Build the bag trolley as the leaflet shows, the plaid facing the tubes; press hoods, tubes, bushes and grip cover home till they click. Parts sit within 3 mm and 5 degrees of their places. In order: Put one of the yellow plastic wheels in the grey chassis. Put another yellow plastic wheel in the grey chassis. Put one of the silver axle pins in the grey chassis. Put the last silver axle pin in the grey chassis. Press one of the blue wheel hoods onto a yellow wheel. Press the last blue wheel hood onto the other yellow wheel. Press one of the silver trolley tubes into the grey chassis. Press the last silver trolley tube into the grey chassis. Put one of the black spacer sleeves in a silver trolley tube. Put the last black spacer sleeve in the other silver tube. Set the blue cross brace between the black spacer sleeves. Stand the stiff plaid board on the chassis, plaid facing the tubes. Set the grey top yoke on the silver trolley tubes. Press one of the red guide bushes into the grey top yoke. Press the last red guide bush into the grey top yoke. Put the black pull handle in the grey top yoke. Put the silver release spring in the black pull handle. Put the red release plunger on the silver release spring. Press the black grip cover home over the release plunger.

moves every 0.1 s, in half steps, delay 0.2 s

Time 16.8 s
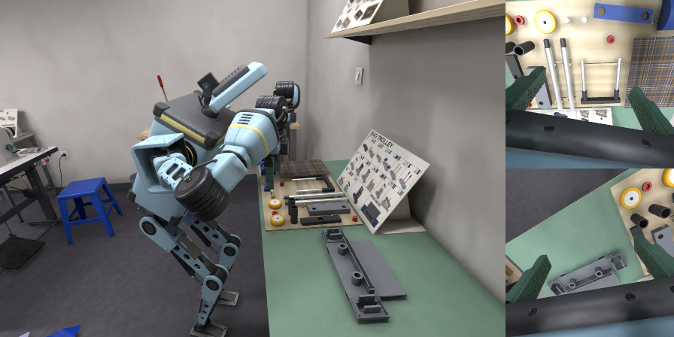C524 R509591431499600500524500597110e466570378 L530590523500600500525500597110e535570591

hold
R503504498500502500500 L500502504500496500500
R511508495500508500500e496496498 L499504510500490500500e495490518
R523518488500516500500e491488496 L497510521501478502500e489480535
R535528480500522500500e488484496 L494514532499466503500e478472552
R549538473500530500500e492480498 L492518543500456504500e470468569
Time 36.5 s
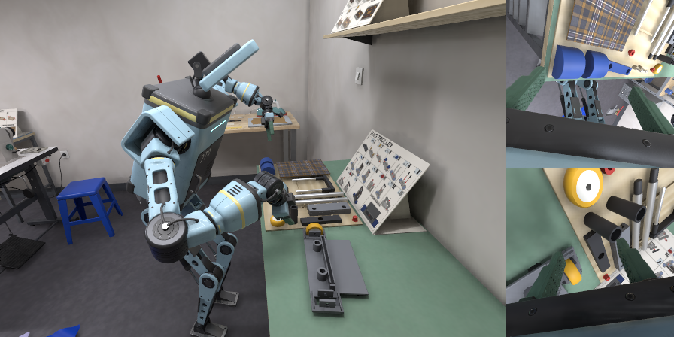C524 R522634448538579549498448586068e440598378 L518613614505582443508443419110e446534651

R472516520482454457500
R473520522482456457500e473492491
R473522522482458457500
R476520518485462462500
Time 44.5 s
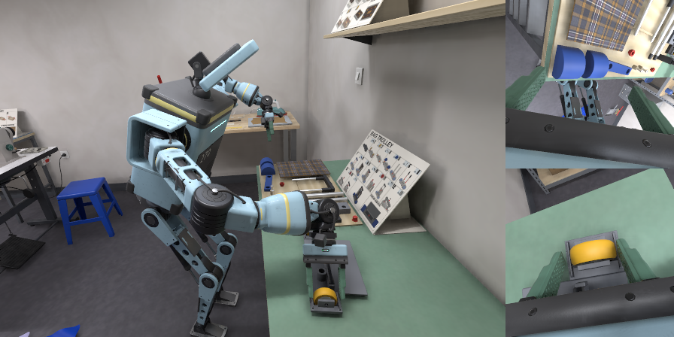C524 R535647369493578438401499510068e468584385 L518613614505582443508443419110e446534651

R502466532501494497500
R498462549497488495500
R493466566495478492500
R488474579494468490500
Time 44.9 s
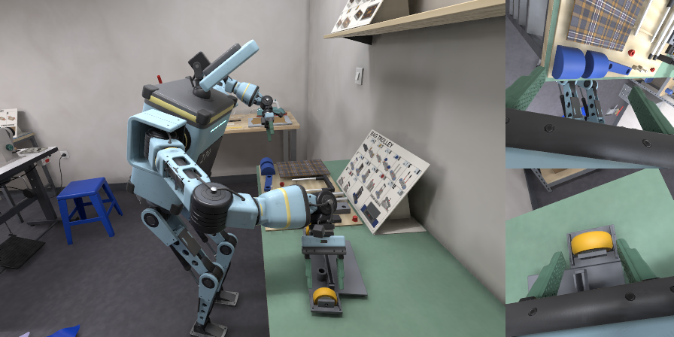C524 R535642375496578437400500507068e468583385 L518613614505582443508443419110e446534651

R484478586491462489500
R483480589490460488500e490494492
R485482595491460487500
R484482593492460488464
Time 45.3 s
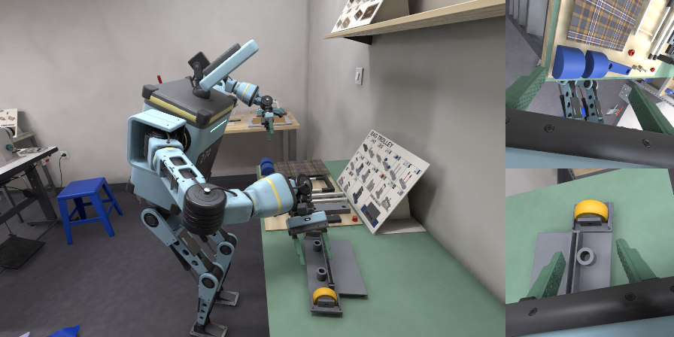C524 R533636392518573435402508482068e464582382 L518613614505582443508443419110e446534651

R483486596491460489500
R485486595490460488500
R484488598491460487500
R482490599491460487500
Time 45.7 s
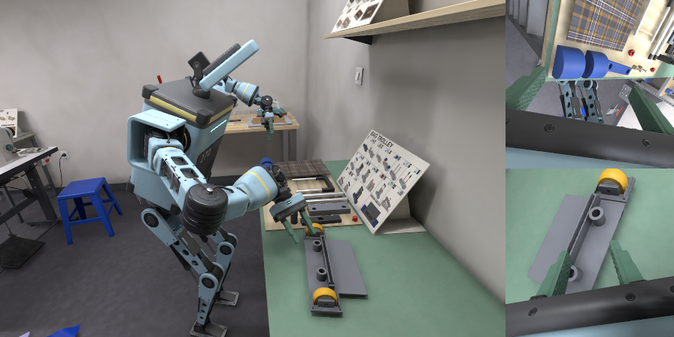C524 R529633413544566440413515452044e465582382 L518613614505582443508443419110e446534651

R482492599491460487500e531508526
R482494602491458487500
R483494601490458488500
R481498600490458488500
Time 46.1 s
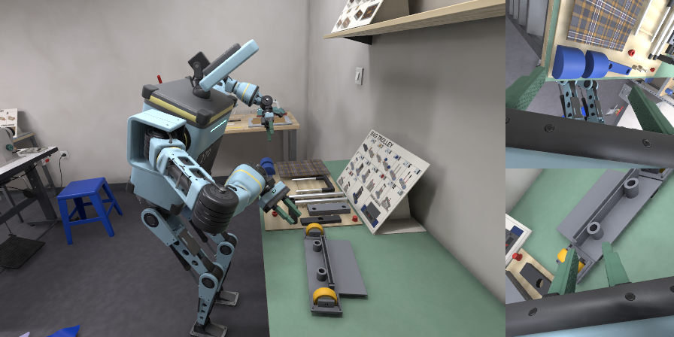C524 R526630435568557453434519427032e470585387 L518613614505582443508443418110e446534651

R479500601491460487500
R479502601492460488500
R478502604491458487500e541512552
R478504604491458487500e541508557
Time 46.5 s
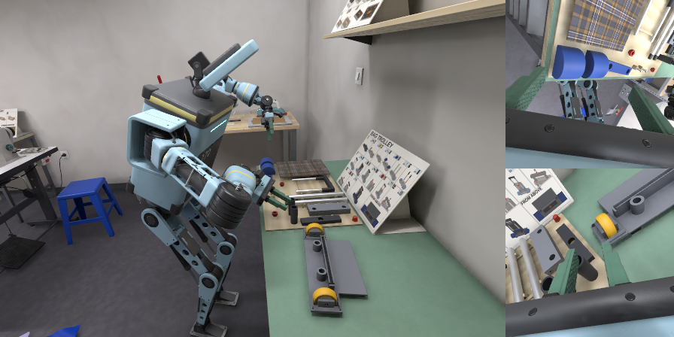C524 R521630458584547474462518409032e477589395 L518613614505582443508443418110e446534651

R478506604491460487500e538510559
R477510602490460488500e523524554
R475512602490458488500e501548539
R473514603491458487500e498550537
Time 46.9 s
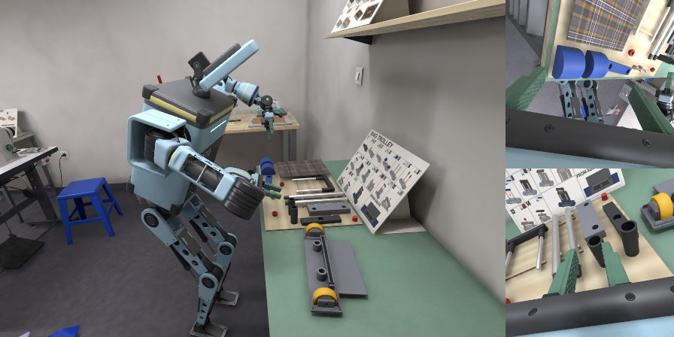C524 R517631480593537499493514401032e486591408 L518613614505582443508443418110e446534651

R475514602492460488500e508528547
R475516599492460488500e519508552
R478516585492466488500
R480514569495472492500
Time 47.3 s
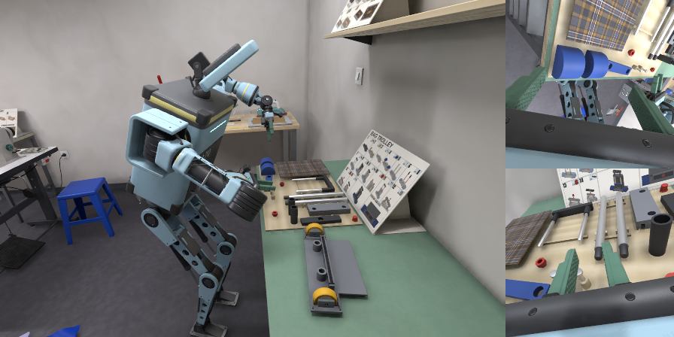C524 R511633503592529525525506403032e488600418 L518613614505582443508443418110e446534651

R485510550497480495500
R491506530498486497500
R497504514
hold
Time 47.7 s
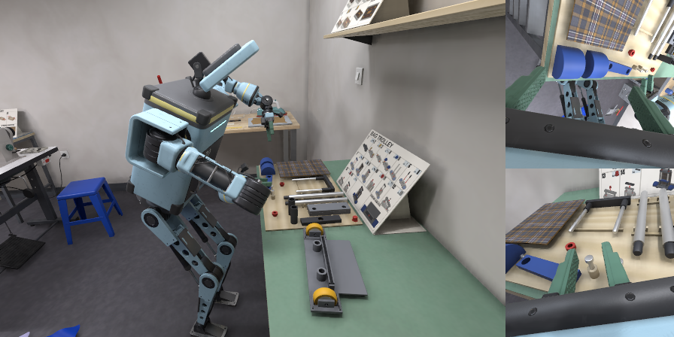C524 R507636517588524541543501409032e491601427 L518613614505582443508443418110e446534651

R500500500
hold
R500500500
R506506501
R512516504498500501500
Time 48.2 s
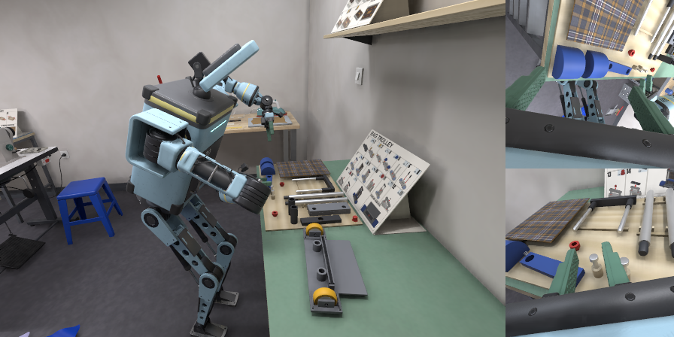C524 R507637518587524543544501410032e491601428 L518613614505582443508443419110e446534651

R516526506
R520530509
R517528508
R510520505
